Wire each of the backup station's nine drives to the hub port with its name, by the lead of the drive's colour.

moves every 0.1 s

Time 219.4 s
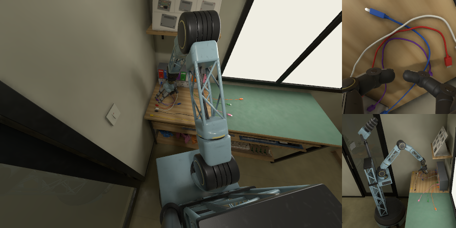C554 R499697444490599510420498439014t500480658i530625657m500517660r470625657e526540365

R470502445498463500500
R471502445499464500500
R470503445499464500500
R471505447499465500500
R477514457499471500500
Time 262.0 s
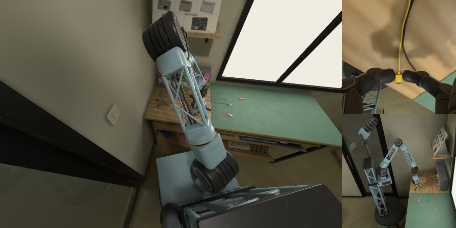C554 R562704395508599490588497547013t500481657i530621660m500517660r470621660e499542356

R508520498e507512516
R500512500r500503497e501508508
Re500503502
R500500500500500500500
Ri500505496
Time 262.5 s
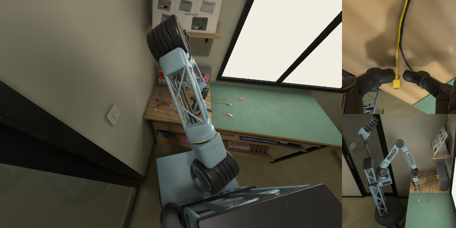C554 R562708395508599490588497547014t500481658i530622660m500517660r470625657e501545361

hold
R500501499i500503497
R500503497500499500500
R501504496
R501504496500499500500
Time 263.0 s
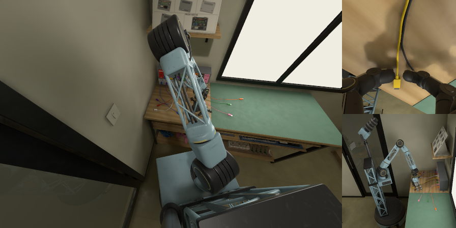C554 R562709394508599490588497548014t500480658i530625656m500517660r470625657e502545361

R501503496
R501504496500499499500
R501504496
R500504496499499500500
R501503496
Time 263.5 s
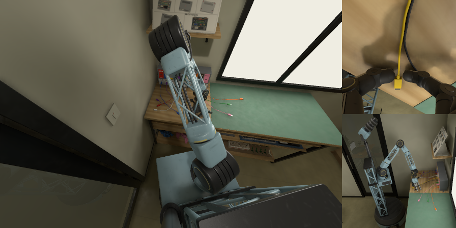C554 R563711392509599490587497549014t500480658i530625656m500517660r470625657e503546362

R501502497
R501502497
R502502498
R502502498
R502502498
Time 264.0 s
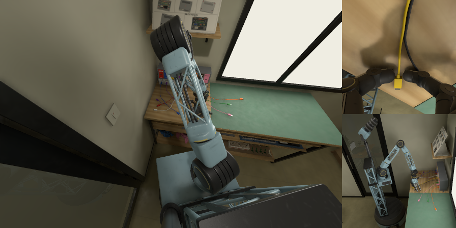C554 R563712391509599490587497549014t500480658i530625656m500517660r470625657e504546363

R501502498
R502503498
R500500500
hold
hold
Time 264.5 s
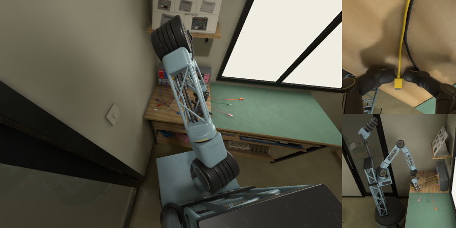C554 R564712391509599490587497549013t500481657i530625656m500517660r470625657e505546363

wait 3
Rm500499500
Rt500503501m500496500
R500501500t500504501m500495500
Rt500504500m500495500
Rt500504500m500495500
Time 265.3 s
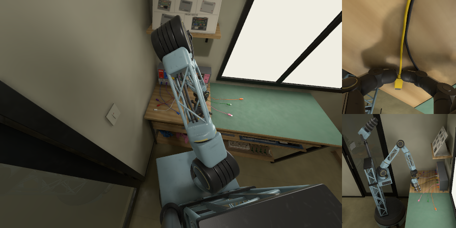C554 R564712391509599490587497549005t500484658i530625656m500513660r470625657e504546363

Rt500503500m500495500
Rt500503498i500498502m500493496r500498501
Rt500512493i500493506m500480487r500493506
Rt500514492m500478485r500493506
Ri500492506r500492506
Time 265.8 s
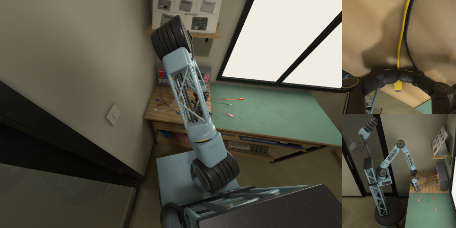C554 R564713391509599490587497549000t500487657i530620661m500508659r470619662e505546363

R500501500i500492506m500479486r500492506
R500499500t500514491i500492506m500477484r500492506
R500497500i500492506r500492505
R500492500t500512493i500492506m500480487r500492505
R500486499t500510494i500492505m500483489r500493504
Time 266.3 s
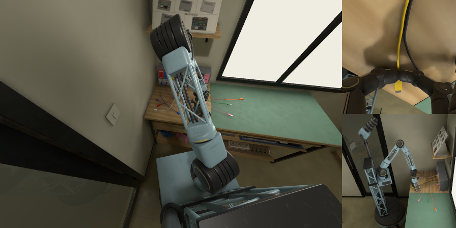C554 R564710391509599490587497549000t500488657i530612667m500508660r470607670e504545362

R500482499t500508496i500493505m500486492r500497502
R500482500t500506497i500494503m500490494
R499487500t500504498i500497502m500493496r500501499
R500494500t500505498i500500499m500492496r500503499
Rt500505497i500502499m500492495r500503498
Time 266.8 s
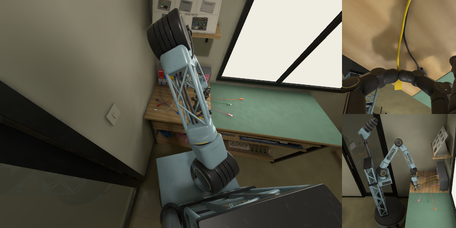C554 R564704391509599490587497549000t500487658i530606670m500508660r470607670e503541357

hold
Rt500506497i500502499m500490494r500502499
Ri500515490r500516489
Ri500518486r500517487
Ri500515488r500514488
hold
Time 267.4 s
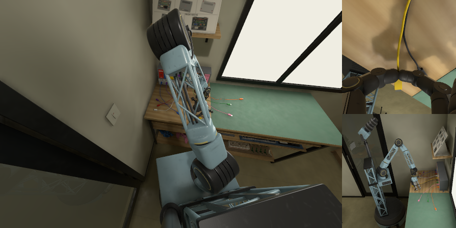C554 R564704391509599490587497549000t500488658i530621660m500508660r470623658e503541357

Ri500505495
hold
hold
hold
hold
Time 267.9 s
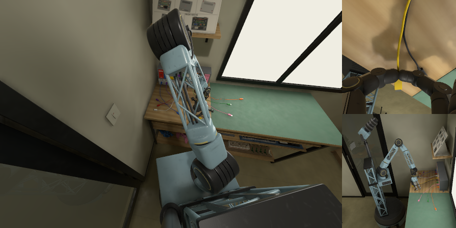C554 R564704391509599490587497549000t500488658i530622659m500508660r470626655e503541357

R499488503
R497474507500499500500
R492458516501495500500e488482472
R486452523500488500500
R477463530500477499500
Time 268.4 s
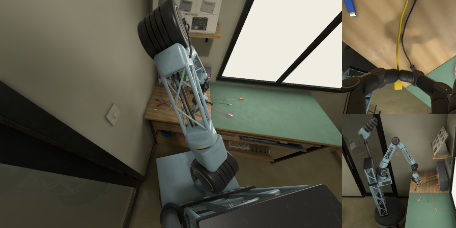C554 R560687398510599491581497559000t500488658i530622659m500508660r470626655e499534347

R471480534500468499500
R467491537500462499500
R467493537501461500500
R467493535501461500500e503496497
R468493535501462500500e505497499
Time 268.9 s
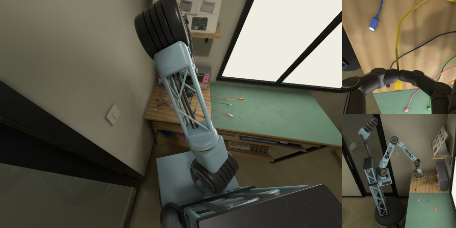C554 R543683416514599500527496596000t500488658i530622659m500508660r470626655e499531343

R467493536501462500500e507498502
R468493536501462501500e511497504
R468493535501462501500
R468493535501462501500
R467493535501462501500
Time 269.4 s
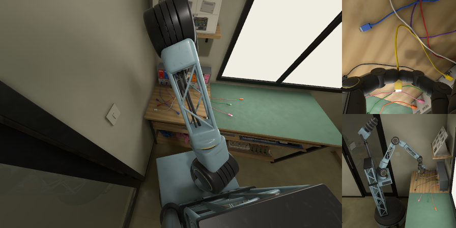C554 R527679435510599509461496592000t500488658i530622659m500508660r470626655e503531345

R468493535501462501500
R468493535501462501500
R468493535500461501500e516507517
R468493535500461501500e515509519
R469494537500462502500e515512522
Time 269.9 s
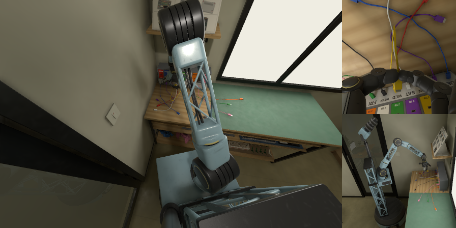C554 R510676453501599512411495546000t500488658i530622659m500508660r470626655e511534353

R474497542500466502500e515518527
R481503547500472501500
R492511552500484501500
R502516551501494501500
R507515539
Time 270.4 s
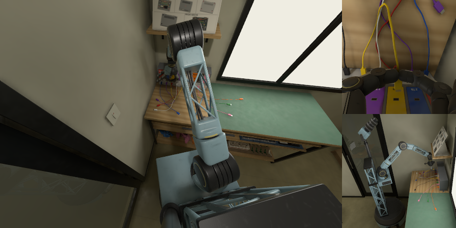C554 R505680477496599511401494514000t500488658i530622659m500508660r470626655e516548369

R505510525
R502504511
hold
hold
hold
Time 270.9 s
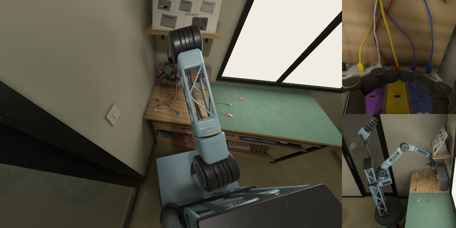C554 R506681482495599512401493514000t500488658i530622659m500508660r470626655e517554374

R502497504500500501500
R503495508500500502500
R504497510
R503502507
R500504505500500501500
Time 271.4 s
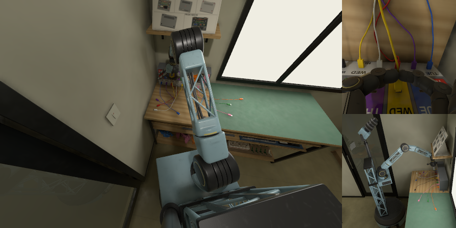C554 R507681485493599512401492514000t500488658i530622659m500508660r470626655e519555376

R500502504
R501501503
R501500503
R501500503
R501499503
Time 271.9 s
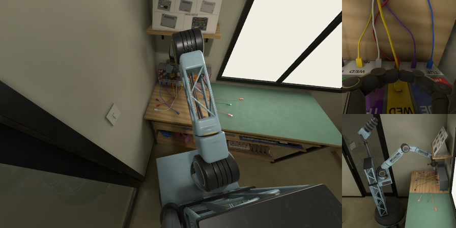C554 R507681487493599511401491514000t500488658i530622659m500508660r470626655e520557377

R500499503
R498498504
R498497504i500505495
R499497504
hold
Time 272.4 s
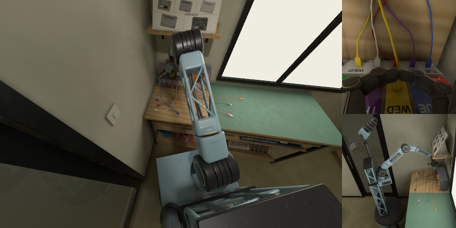C554 R506681487493599511401491515000t500487658i530622659m500508660r470626655e519557378

hold
R501499505
R501499508
R502499509
R502498510
R502498510
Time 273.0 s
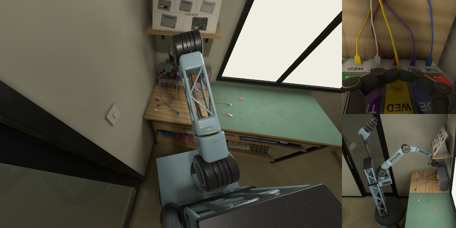C554 R506681489493599511401491515000t500487658i530622659m500508660r470626655e520559379

R502498510
R503499510
R502499509
R502500504
R501500500
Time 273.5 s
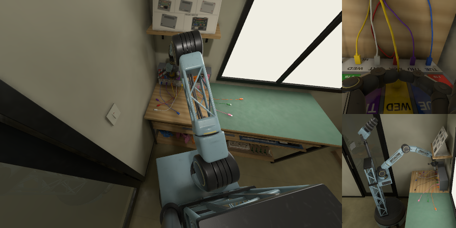C554 R506681489493599512402491515000t500487658i530622659m500508660r470626655e520559379

R501500499
hold
hold
hold
Rt500498499i500502498m500505499r500499502
R501500500t500494499m500510499
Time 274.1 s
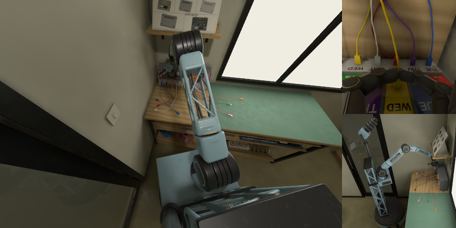C554 R506681489493599512401491515000t500487658i530622659m500509660r470626655e520558378

Rt500491499m500513499
Rt500491500i500503497m500508501
Rt500496501m500502501
Rt500500501
Ri500503497
Rm500499500
Rt500501500
Ri500503497
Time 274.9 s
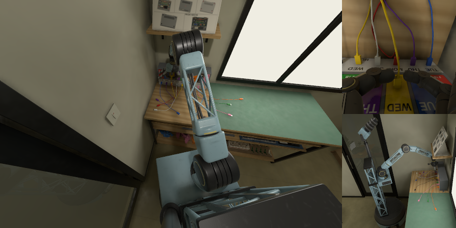C554 R506681489493599512401491514014t500480658i530619662m500518660r470625657e520558378

hold
R499495496i500503497
R498485490i500503497
R496478475i500503497
R493478455i500503497e493460466
R498486442500505500500
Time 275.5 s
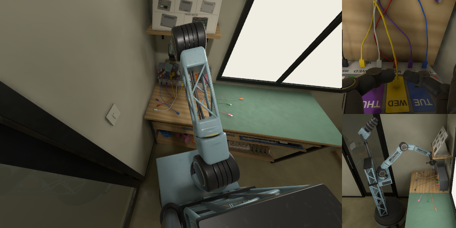C554 R505674479492599512401491514014t500480658i530616664m500518660r470625657e519548370

R510497438500513499500i500505496
R527508442499523499500
R539515448499531499500
R545518452499535499500i500505496
R547519453499536499500i500505496e489489482
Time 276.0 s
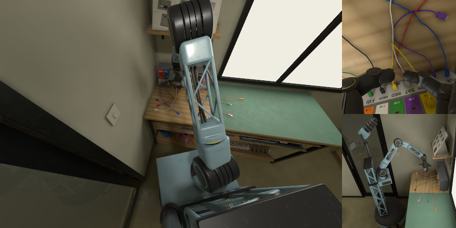C554 R518677451499599515416491553014t500480658i530621660m500518660r470625657e517532354

R548519453499536499500e488492485
R547518452499535498500
R548518452498535498500
R548519453498536499500i500502498
R548519453498536499500
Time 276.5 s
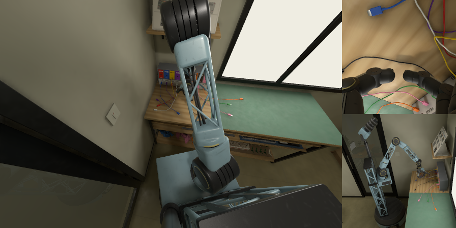C554 R542687426508599511463493593014t500480658i530623659m500518660r470625657e513529348

R548519453498536499500
R547518452498535499500i500503497e496506506
R548519453498535499500
R542523458498531499500
R533530468499525499500
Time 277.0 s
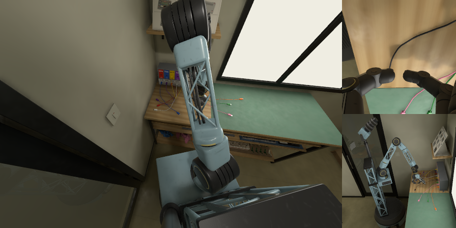C554 R566697402513599501524496597014t500480658i530623659m500518660r470625657e515531352

R520532480499515500500
R509527491499507500500
R503517498
R500508501
hold
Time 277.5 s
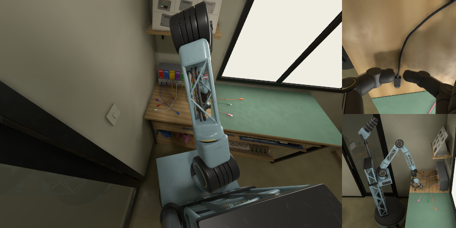C554 R571708397513599498538497593014t500480658i530623659m500518660r470625657e519538361

hold
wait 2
R500501499
R502502499
R503504498
R504505498
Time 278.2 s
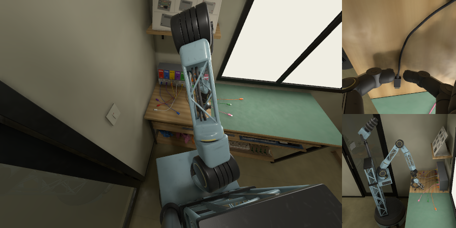C554 R571709396513599498537496593014t500480658i530623659m500518660r470625657e520538361

R504505498
R503504499
R503504498
R503503498
R503503499
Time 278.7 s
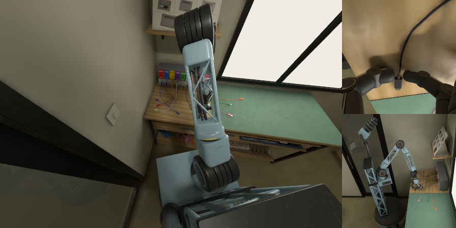C554 R573711395513599498537496593014t500480658i530623659m500518660r470625657e523539363

R503502499
R503503499
R503502499
R502502499
R502502499
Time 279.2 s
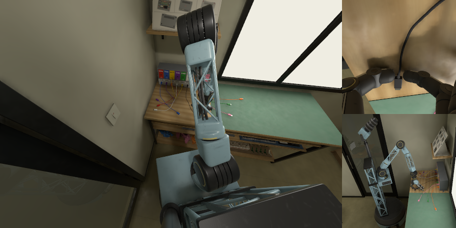C554 R574712395513599498537497593014t500481658i530623659m500518660r470625657e525539364

R503503499
R500500500
Rt500499501
hold
R500500500
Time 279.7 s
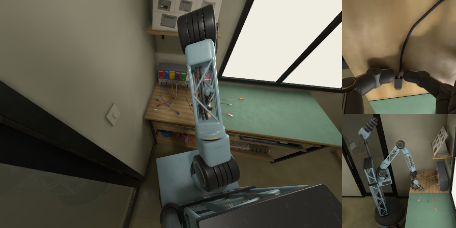C554 R574712395513599498537497593013t500481658i530623659m500517660r470625657e525539364

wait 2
Rt500501500i500502498m500498500
Rt500505500m500495500
R500501501
Rm500495500
Rt500503500m500495500
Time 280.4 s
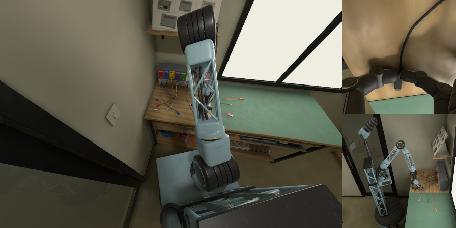C554 R574712395513599498537497593003t500485657i530622660m500512660r470625657e525539364

Rt500503501m500495500
Rt500503500m500495500
Rt500504500m500495500
Rt500499500m500499499
Rt500503499i500502498m500494497r500498502
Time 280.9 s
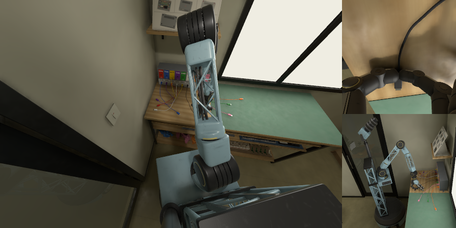C554 R574712395513599498537496593000t500487658i530621660m500509661r470625657e525539364

Rt500503498i500501499r500497503
hold
Ri500501499
R500499500i500501499r500498501
R500495499
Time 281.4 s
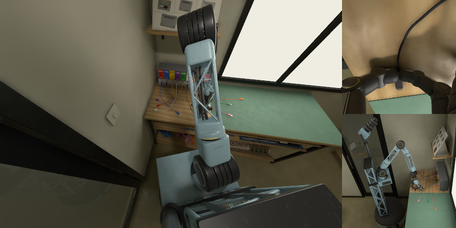C554 R574712395513599498537496593000t500487658i530619662m500508660r470621661e525539364

R500489499
R500483500i500502498m500494497r500497502
R500481500i500501499m500493496r500495504
R500483500t500504498i500500499
R500490500i500501499m500492495r500495504
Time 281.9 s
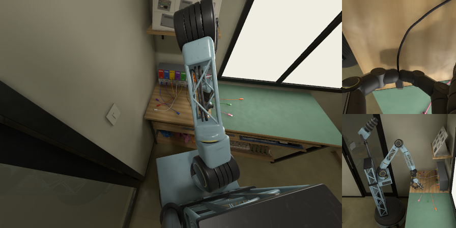C554 R574704395513599499537496593000t500487658i530615665m500508660r470616664e522535359

Rt500505497i500501499m500491495r500494504
R500500500i500502499r500494504
Rt500506497m500490494r500495503
Rt500504498m500494496
Rt500503499i500510491m500494497r500512491
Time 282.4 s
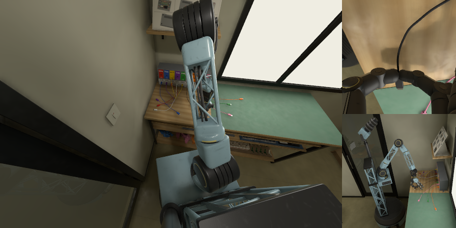C554 R574704395513599498537496593000t500488658i530616665m500508660r470609668e522534358

Ri500511490r500515489
Rt500503498i500509492
Rr500508494
hold
hold
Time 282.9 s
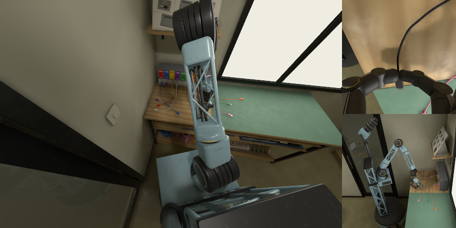C554 R574704395513599498537496593000t500487658i530626655m500508661r470625656e522534358

hold
hold
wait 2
R499489503
R498476507500499500500
R496459514500495500500
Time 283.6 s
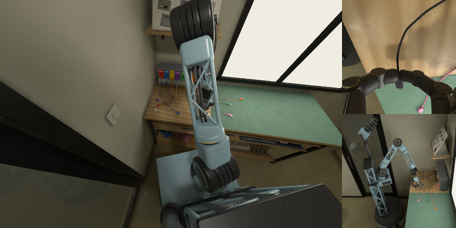C554 R574698397513599499536496593000t500487658i530626655m500508661r470624657e520532355

R495451522499490500500
R496460530499479499500e494487481
R498477534498469499500e504495495
R499489536498464498500e512499503
R500491536498464498500e517499504
